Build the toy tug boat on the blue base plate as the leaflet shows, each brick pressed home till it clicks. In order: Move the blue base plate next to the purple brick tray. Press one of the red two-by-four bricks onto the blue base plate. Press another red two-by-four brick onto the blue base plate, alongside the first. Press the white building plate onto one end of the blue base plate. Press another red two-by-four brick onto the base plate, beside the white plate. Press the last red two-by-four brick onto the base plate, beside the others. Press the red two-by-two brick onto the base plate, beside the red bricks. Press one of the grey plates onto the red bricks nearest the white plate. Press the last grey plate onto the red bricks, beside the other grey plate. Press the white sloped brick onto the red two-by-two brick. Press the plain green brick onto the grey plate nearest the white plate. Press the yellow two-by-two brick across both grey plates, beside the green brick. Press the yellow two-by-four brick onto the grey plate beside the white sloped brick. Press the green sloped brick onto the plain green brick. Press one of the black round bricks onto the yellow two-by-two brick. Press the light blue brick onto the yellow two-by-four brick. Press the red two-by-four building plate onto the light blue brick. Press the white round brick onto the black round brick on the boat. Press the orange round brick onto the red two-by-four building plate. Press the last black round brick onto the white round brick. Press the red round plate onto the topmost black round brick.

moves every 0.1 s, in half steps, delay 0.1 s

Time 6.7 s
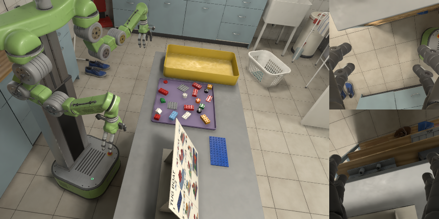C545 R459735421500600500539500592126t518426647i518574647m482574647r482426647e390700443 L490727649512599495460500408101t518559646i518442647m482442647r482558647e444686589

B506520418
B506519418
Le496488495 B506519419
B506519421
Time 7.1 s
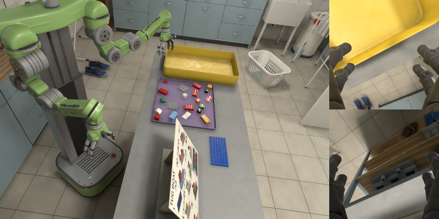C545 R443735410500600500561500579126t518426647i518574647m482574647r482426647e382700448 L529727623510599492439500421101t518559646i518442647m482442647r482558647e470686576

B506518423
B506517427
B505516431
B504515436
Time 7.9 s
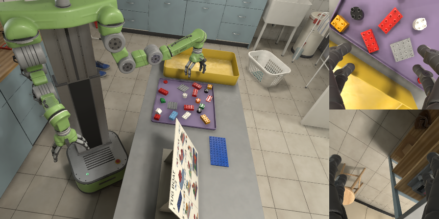C545 R411735401500600500588500548126t518426647i518574647m482574647r482426647e371700460 L576727560506599488412500452101t518559646i518442647m482442647r482558647e503685541

B502507471
B502505478
B501503487
hold
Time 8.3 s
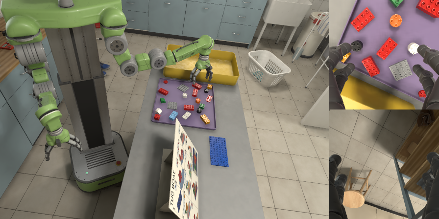C545 R404735401500600500592500540126t518426647i518574647m482574647r482426647e369700464 L583727544505599487408500461101t518559646i518442647m482442647r482558647e508685532

B500500499
B500501498
B500501496
B500501494
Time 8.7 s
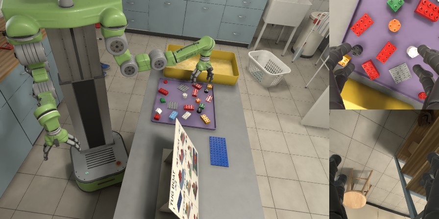C545 R402735401500600500592500539126t518426647i518574647m482574647r482426647e369700464 L584727542505599487408500462101t518559646i518442647m482442647r482558647e509685531

B501502492
B501503491
B501503490
B500502488
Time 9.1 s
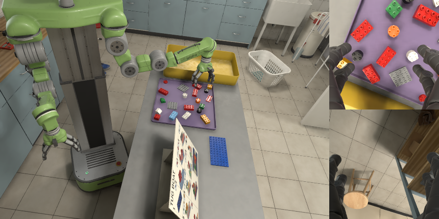C545 R401735401500600500593500536126t518426647i518574647m482574647r482426647e369700465 L585727538505599487407500464101t518559646i518442647m482442647r482558647e510685528

B500503487
B501503486
B501504485
B501504484
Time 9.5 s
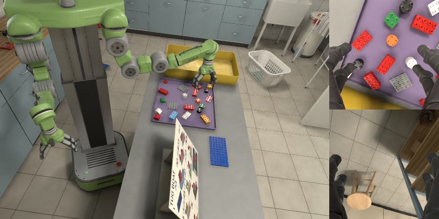C545 R398735401500600500594500533126t518426647i518574647m482574647r482426647e368700467 L587727531504599487405500467101t518559646i518442647m482442647r482558647e512685524

B501504483
B501504483
B501504483
B501504483
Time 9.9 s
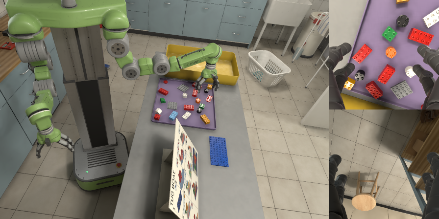C545 R394735401500600500596500528126t518426647i518574647m482574647r482426647e367700468 L590727521503599486404500472101t518559646i518442647m482442647r482558647e514685519

B501504482
B501504483
B501504483
B501504484
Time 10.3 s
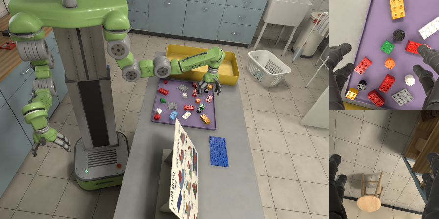C545 R389735402500600500597500523126t518426647i518574647m482574647r482426647e367700470 L591727512503599486403500477101t518559646i518442647m482442647r482558647e516685513

B501504484
B501504485
B501504486
B501503487
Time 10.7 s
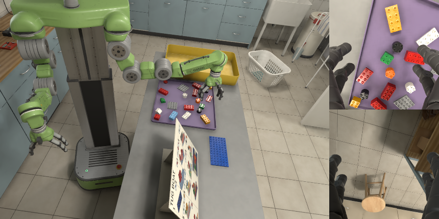C545 R386735403500600500598500518126t518426647i518574647m482574647r482426647e366700472 L593727502502599486402500482101t518559646i518442647m482442647r482558647e517685508

B501503488
B501502490
B501502492
B500502493
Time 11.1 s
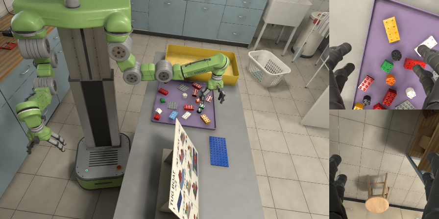C545 R383735404500600500599500515126t518426647i518574647m482574647r482426647e366700474 L594727496502599486401500486101t518559646i518442647m482442647r482558647e518685504

B500502494
B500501496
hold
hold
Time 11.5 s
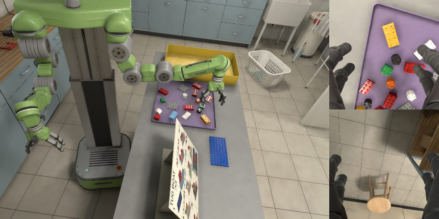C545 R382735404500600500599500513126t518426647i518574647m482574647r482426647e366700474 L594727492501599486401500487101t518559646i518442647m482442647r482558647e519685502

B500500499
hold
B500500498
L499498502 B500501498
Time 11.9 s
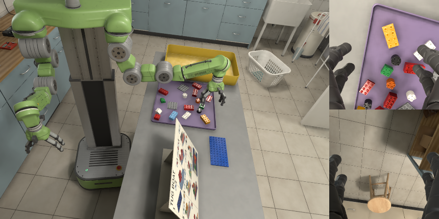C545 R382735404500600500599500513126t518426647i518574647m482574647r482426647e366700475 L594727492501599486401500488101t518559646i518442647m482442647r482558647e518685502

Le496490500 B500501497
B501501497
B501501496
B500501495
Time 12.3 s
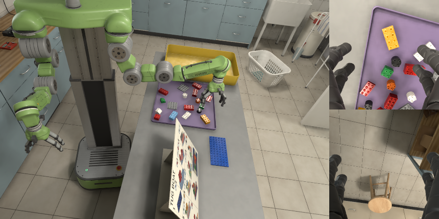C545 R381735405500600500599500512126t518426647i518574647m482574647r482426647e366700475 L594727490501599486401499488101t518559646i518442647m482442647r482558647e519684501

B500501495
B500501495
B500501494
B500502493
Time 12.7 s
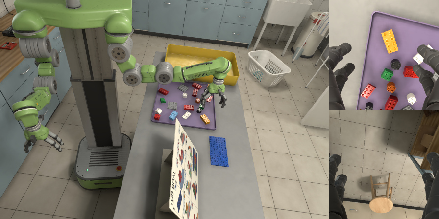C545 R380735405500600500599500510126t518426647i518574647m482574647r482426647e366700475 L594727488501599486401500490101t518559646i518442647m482442647r482558647e519684499

B501502493
B501502493
B501502493
B500502492
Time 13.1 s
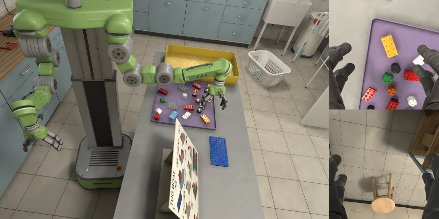C545 R378735405500600500600500508126t518426647i518574647m482574647r482426647e366700476 L594727484501599486400500492101t518559646i518442647m482442647r482558647e519684496

B500502492
B500502492
B501502491
B501502491
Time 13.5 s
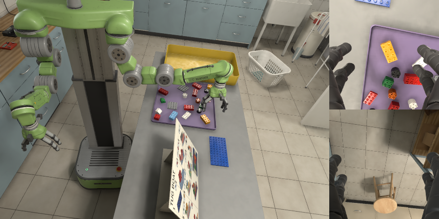C545 R377735406500600500600500506126t518426647i518574647m482574647r482426647e366700477 L594727479500599486400500494101t518559646i518442647m482442647r482558647e520684494

B501502491
B500502491
B500502491
B501502491
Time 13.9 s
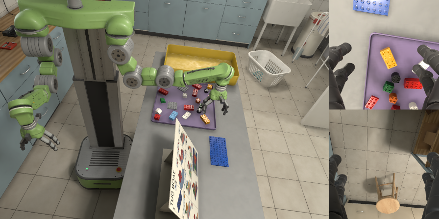C545 R375735407500600500600500503126t518426647i518574647m482574647r482426647e366700478 L594727474500599486400500497101t518559646i518442647m482442647r482558647e520684491

B501502491
B500502492
B500502492
B501502491
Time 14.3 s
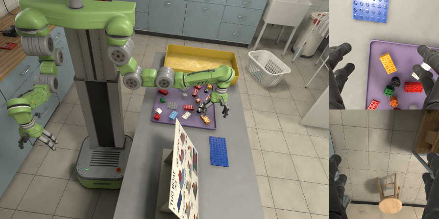C545 R373735408500600500600500500126t518426647i518574647m482574647r482426647e366700479 L594727469500599486400500500101t518559646i518442647m482442647r482558647e520684488

B501502491
B500502492
B500502493
B501502493
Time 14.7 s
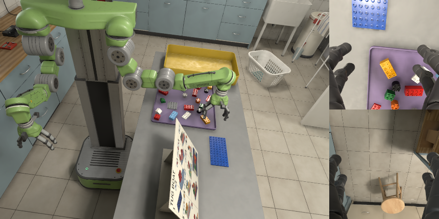C545 R371735409500600500600500498126t518426647i518574647m482574647r482426647e366700480 L594727464499599486400500502101t518559646i518442647m482442647r482558647e520684485

B501502493
B500502493
B500501494
B500501494
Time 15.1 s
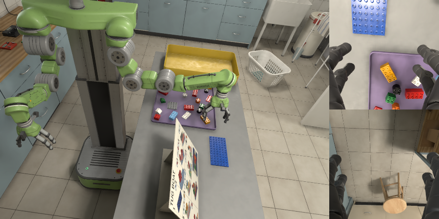C545 R369735409500600500600500496126t518426647i518574647m482574647r482426647e366700481 L593727460499599486400500505101t518559646i518442647m482442647r482558647e520684482

B501501495
B501501495
B500501496
B500501496
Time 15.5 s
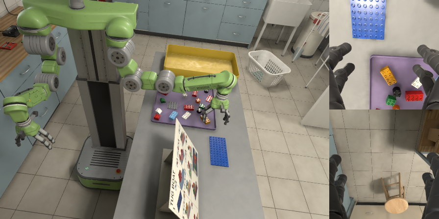C545 R368735410500600500600500494126t518426647i518574647m482574647r482426647e366700482 L593727457499599486400500506101t518559646i518442647m482442647r482558647e520684480

B500501497
B500501497
hold
B500500499
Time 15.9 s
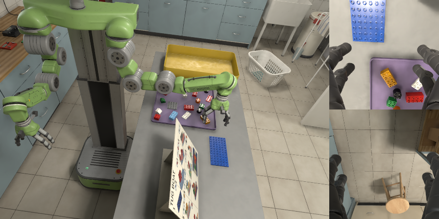C545 R367735410500600500600500493126t518426647i518574647m482574647r482426647e366700482 L593727455499599486400500507101t518559646i518442647m482442647r482558647e520684479

hold
B500501498
B501502492
B501503487
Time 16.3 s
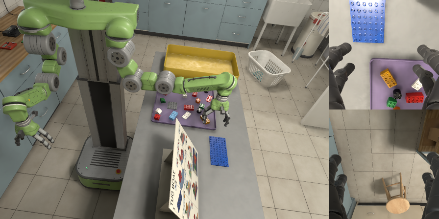C545 R367735411500600500600500493126t518426647i518574647m482574647r482426647e366700482 L592727454499599486400500508101t518559646i518442647m482442647r482558647e520684479

B501502490
hold
hold
hold
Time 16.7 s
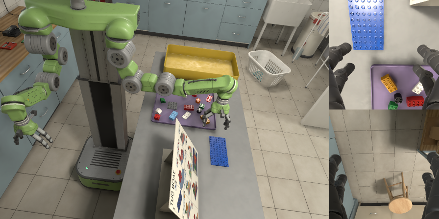C545 R365735411500600500600500490126t518426647i518574647m482574647r482426647e366700483 L592727449498599486401500510101t518559646i518442647m482442647r482558647e520684475

hold
hold
hold
L510508474498500499500
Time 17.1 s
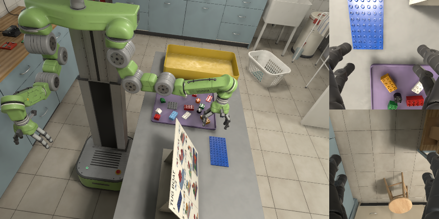C545 R365735411500600500600500490126t518426647i518574647m482574647r482426647e366700483 L592727449498599486401500510101t518559646i518442647m482442647r482558647e520684476

L522518446496500500500
L530524427496498500500
L534528420496498500500
L529532424494500499500
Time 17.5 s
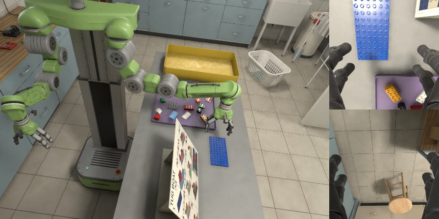C545 R365735411500600500600500490126t518426647i518574647m482574647r482426647e366700483 L596730439498599484400499509101t518559646i518442647m482442647r482558647e525684471

L524530438
L515524460
L506518481497498496500
L500510496
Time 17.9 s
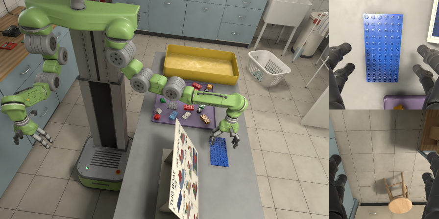C545 R365735411500600500600500490126t518426647i518574647m482574647r482426647e366700483 L602737425497598482400499510101t518559646i518442647m482442647r482558647e531681464

hold
hold
hold
L498524503
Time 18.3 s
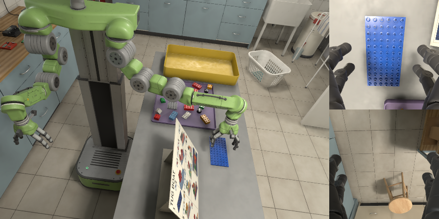C545 R365735411500600500600500490126t518426647i518574647m482574647r482426647e366700483 L602738425499598481400500509101t518559646i518442647m482442647r482558647e531683464

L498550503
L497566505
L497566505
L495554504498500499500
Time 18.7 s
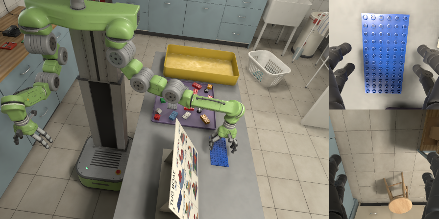C545 R365735411500600500600500490126t518426647i518574647m482574647r482426647e366700483 L602748425498598481400500509101t518559646i518442647m482442647r482558647e531686464

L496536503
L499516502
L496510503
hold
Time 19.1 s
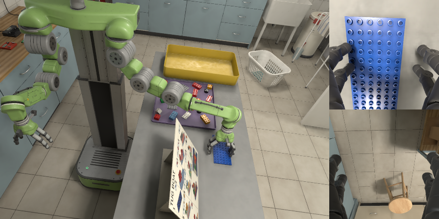C545 R365735411500600500600500490126t518426647i518574647m482574647r482426647e366700483 L602756425499598480400501509101t518559646i518442647m482442647r482558647e530690464

hold
L498490503500500504500
L501472507e509486500
L513464514500502504500e522472501
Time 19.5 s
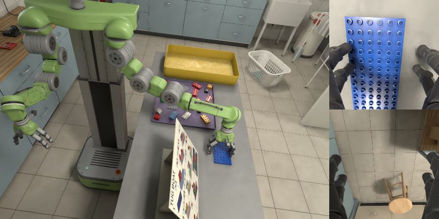C545 R365735411500600500600500490126t518426647i518574647m482574647r482426647e366700483 L602755425500598481400501509101t518559646i518442647m482441647r482558647e530689464

L523468520500502504500e533460503
L518486517
L506504510
hold
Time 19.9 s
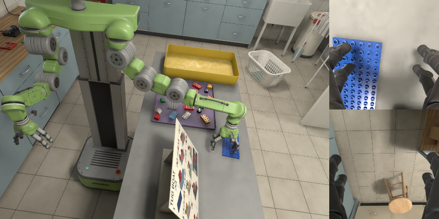C545 R365735411500600500600500490126t518426647i518574647m482574647r482426647e366700483 L606750428497598481400498510101t518559646i518442647m482441647r482558647e535684465

L497502501
hold
hold
L505498512501502498500t500503501i500497500m500497500r500503500
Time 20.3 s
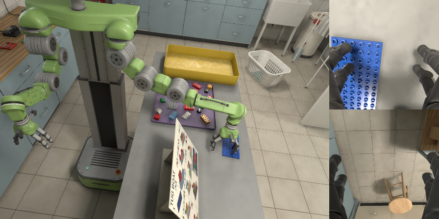C545 R365735411500600500600500490126t518426647i518574647m482574647r482426647e366700483 L606752428497598481400498510101t518559646i518442647m482441647r482558647e535684465

L515498522499504497500t500508501i500491500m500492500r500508500
L520498530499506497500t500513501i500486500m500487500r500513500
L523500533500508496500t500512499i500488499m500488499r500512499
L523500536499508493500t500507499
